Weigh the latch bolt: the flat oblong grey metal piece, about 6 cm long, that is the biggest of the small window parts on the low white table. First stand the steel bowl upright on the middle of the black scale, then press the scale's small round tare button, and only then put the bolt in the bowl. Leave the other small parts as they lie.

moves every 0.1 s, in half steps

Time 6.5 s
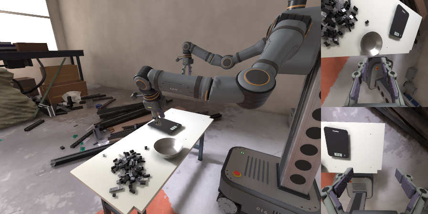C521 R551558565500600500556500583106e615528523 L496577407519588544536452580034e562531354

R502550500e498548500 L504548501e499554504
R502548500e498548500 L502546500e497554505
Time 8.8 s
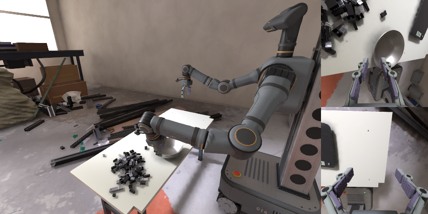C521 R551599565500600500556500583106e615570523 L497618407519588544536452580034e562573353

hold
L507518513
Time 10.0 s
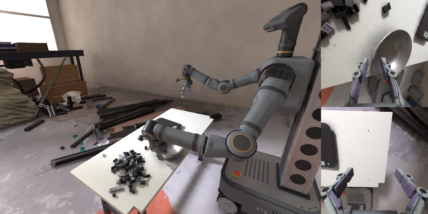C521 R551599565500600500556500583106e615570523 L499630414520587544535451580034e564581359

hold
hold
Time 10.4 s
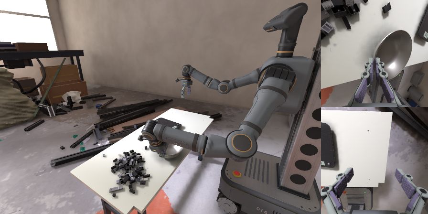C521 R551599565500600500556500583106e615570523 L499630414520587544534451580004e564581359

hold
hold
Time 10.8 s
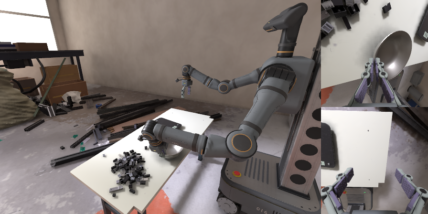C521 R551599565500600500556500583106e615570523 L499630413520587544534451580003e563581359

L502456500
L502438500
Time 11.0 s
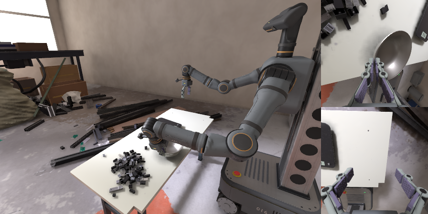C521 R551599565500600500556500583106e615570523 L499626413520588544535452581003e563580358

L502436502
L502454500
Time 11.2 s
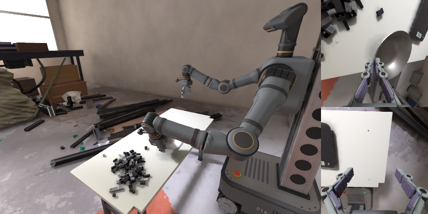C521 R551599565500600500556500583106e615570523 L499620414520588544535452581003e562577356

L502476500
hold
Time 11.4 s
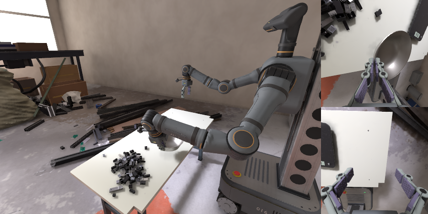C521 R551599565500600500556500583106e615570523 L499619413520588544535452580003e562576356

hold
hold
L501496524
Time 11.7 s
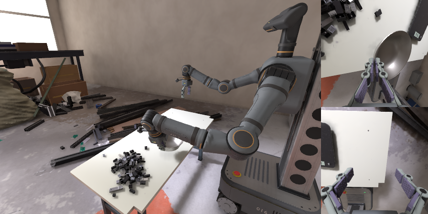C521 R551599565500600500556500583106e615570523 L499619414520588544535452580003e562576356

L501496553502498502500
L499496584502496502500
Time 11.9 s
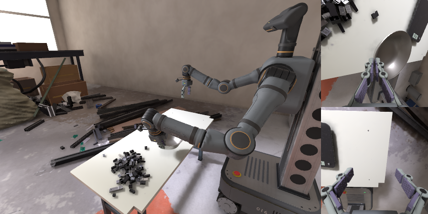C521 R551599565500600500556500583106e615570523 L499619419519587544534451580003e561578359

L498498605502494500500
L496496617500492500500
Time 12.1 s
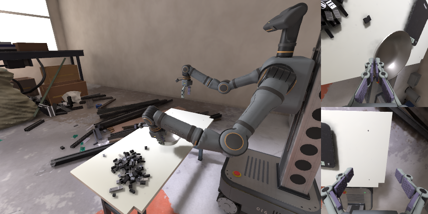C521 R551599565500600500556500583106e615570523 L498619428519587545532451581003e560583366

L497496621500492500500
L498496623500492502500
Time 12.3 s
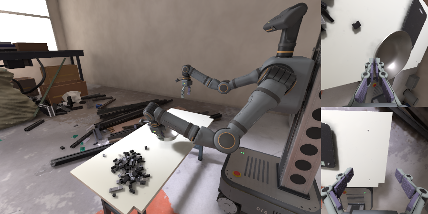C521 R551599565500600500556500583106e615570523 L498619439518588545530452582003e559587376

L500496623502492502500
L498496623502492502500
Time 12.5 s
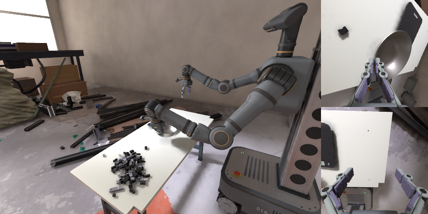C521 R551599565500600500556500583106e615570523 L498619450516587546529452583003e559589387

L497496621502492500500
L498496623502492500500
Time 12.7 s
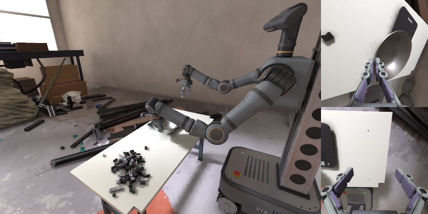C521 R551599565500600500556500583106e615570523 L497619461516587546526451583003e558590397

L498496623500492502500
L497496621500492502500
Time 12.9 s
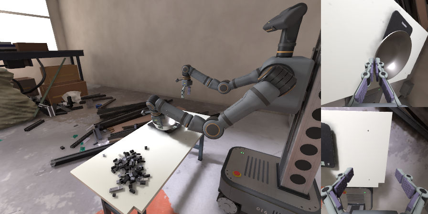C521 R551599565500600500556500583106e615570523 L497619472515588546525452584003e558588406

L498496617500492502500
L498500605502492502500
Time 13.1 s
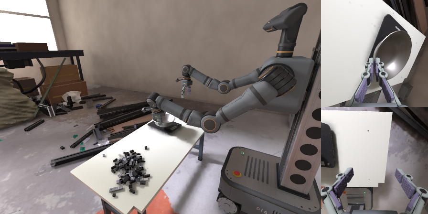C521 R551599565500600500556500583106e615570523 L496619483514588546523452585003e558586415

L498506586502494502500
L498516560502496502500
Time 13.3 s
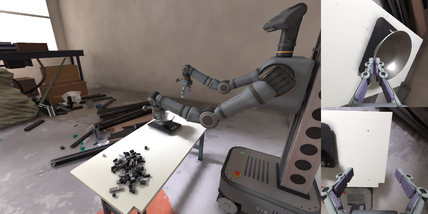C521 R551599565500600500556500583106e615570523 L496620490513588547521452585003e558583421

L499526535
L499530516
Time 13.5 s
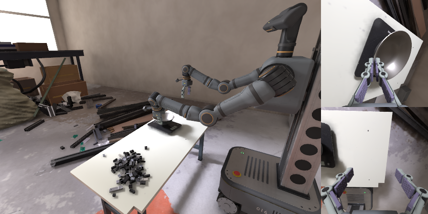C521 R551599565500600500556500583106e615570523 L496622494512588547521452585003e558582424

L501528506502498500500
L500516500
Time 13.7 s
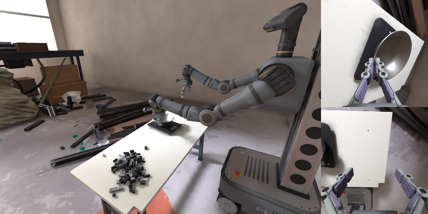C521 R551599565500600500556500583106e615570523 L496625494512587547521451585003e558581425

L502506498
hold
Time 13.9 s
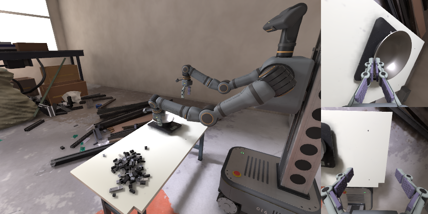C521 R551599565500600500556500583106e615570523 L496625494512587548520451585003e558582425

hold
hold
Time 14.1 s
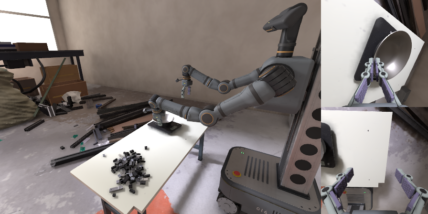C521 R551599565500600500556500583106e615570523 L496625494512587548520451585003e558582424

hold
hold
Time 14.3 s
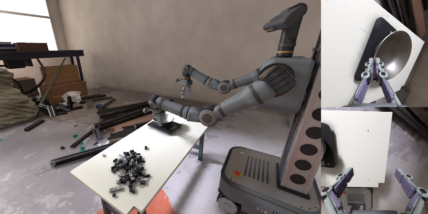C521 R551599565500600500556500583106e615570523 L496625494512587548520451585003e558582424

L500500498
hold
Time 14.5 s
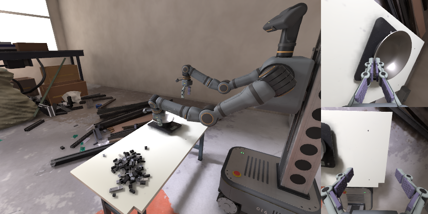C521 R551599565500600500556500583106e615570523 L496625494512587548520451585003e558582424

hold
hold
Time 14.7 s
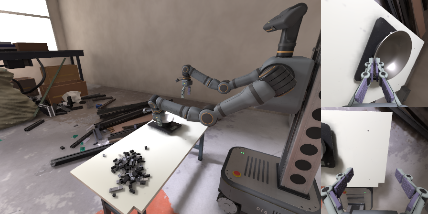C521 R551599565500600500556500583106e615570523 L496625494512587548520451585003e558581424

L500498500498500502518
hold
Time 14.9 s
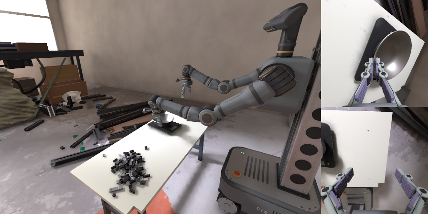C521 R551599565500600500556500583106e615570523 L496626494512587547520451585007e558581424

L502498500
hold
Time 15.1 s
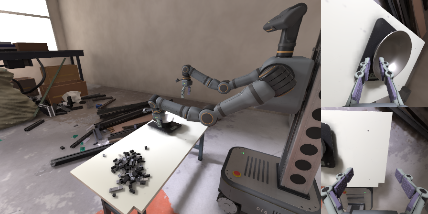C521 R551599565500600500556500583106e615570523 L496626494512587547521451585024e558581425

hold
hold
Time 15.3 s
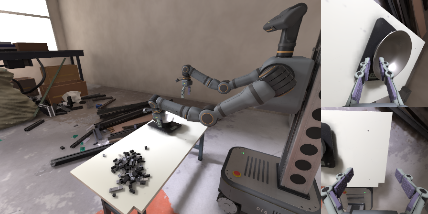C521 R551599565500600500556500583106e615570523 L496626494512587547521451585024e558582425

L502494498
L499474488
